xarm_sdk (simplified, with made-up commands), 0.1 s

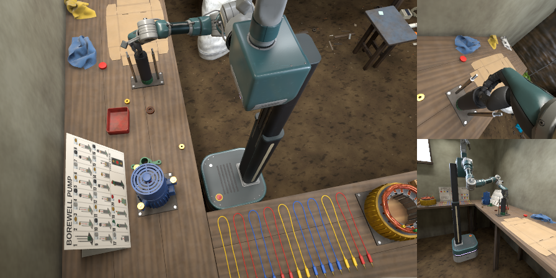R 412 -450 1022, 1 1 -100, 44 -90 0, 5, tips 25 41 121, 23 57 124, 5 64 125, -10 43 56, -22 42 51. Base. Camera 345 517 2036, -13 -41 -90, -97 24 3
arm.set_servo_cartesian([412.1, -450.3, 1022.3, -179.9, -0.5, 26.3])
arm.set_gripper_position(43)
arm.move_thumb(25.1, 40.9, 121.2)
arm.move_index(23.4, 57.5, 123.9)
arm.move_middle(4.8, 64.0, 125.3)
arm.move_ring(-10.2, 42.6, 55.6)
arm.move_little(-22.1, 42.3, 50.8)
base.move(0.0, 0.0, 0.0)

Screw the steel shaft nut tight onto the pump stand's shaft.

arm.set_servo_cartesian([408.0, -454.0, 1021.8, -179.5, 0.2, 21.8])
arm.set_gripper_position(0)
arm.move_thumb(19.1, 59.9, 112.2)
arm.move_index(20.9, 47.9, 119.9)
arm.move_middle(5.0, 47.4, 117.6)
arm.move_ring(-10.3, 42.9, 55.3)
arm.move_little(-21.5, 41.5, 51.5)
base.move(0.3, -0.3, -0.1)
